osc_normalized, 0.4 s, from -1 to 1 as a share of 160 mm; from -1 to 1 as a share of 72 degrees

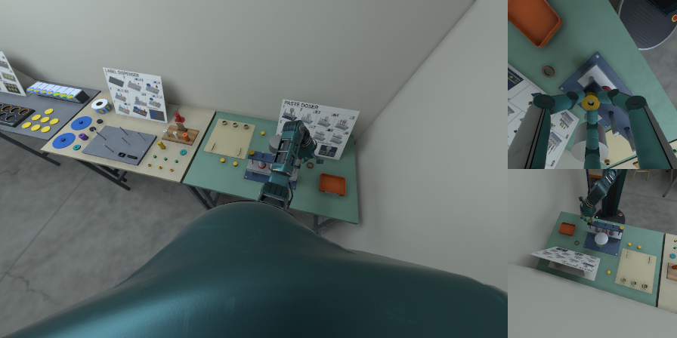R 501 -277 199, 1 0 -100, 4 100 0, 23, tips 0 -22 152, 16 9 151, -17 10 151. Base. Camera 96 -7 902, 49 -6 -87, -12 -99 0

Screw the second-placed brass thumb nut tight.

[0.000, -0.003, 0.000, -0.001, 0.003, -0.618, 0.89, 0.000, 0.000, 0.000, 0.004, 0.000, 0.009, 0.000, 0.000, 0.000, 0.000, 0.000, 0.000]
